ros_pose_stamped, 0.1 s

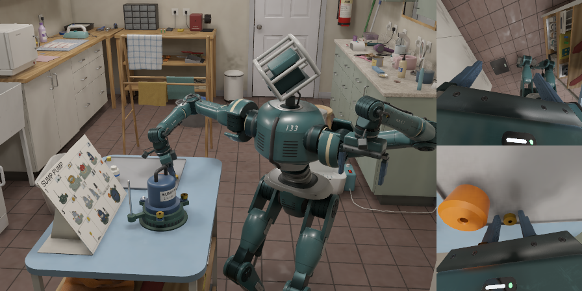R 227 -448 21, -22 21 -95, -70 -71 1, 38. L 331 402 319, 0 0 -100, 0 -100 0, 110. Base. Camera 1560 784 924, -74 -55 -39, -59 80 0
right_pose: {position: {x: 0.2272, y: -0.4480, z: 0.0208}, orientation: {x: -0.915, y: 0.374, z: 0.142, w: 0.054}}
right_gripper: {position: 0.0376}
left_pose: {position: {x: 0.3312, y: 0.4022, z: 0.3187}, orientation: {x: 1.000, y: 0.000, z: -0.002, w: 0.001}}
left_gripper: {position: 0.1100}
base: {forward: 0.0000, left: 0.0000, turn_left: 0.000}

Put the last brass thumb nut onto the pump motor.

right_pose: {position: {x: 0.2272, y: -0.4480, z: 0.0211}, orientation: {x: -0.916, y: 0.374, z: 0.138, w: 0.054}}
right_gripper: {position: 0.0176}
left_pose: {position: {x: 0.3311, y: 0.4024, z: 0.3185}, orientation: {x: 1.000, y: 0.000, z: -0.002, w: 0.001}}
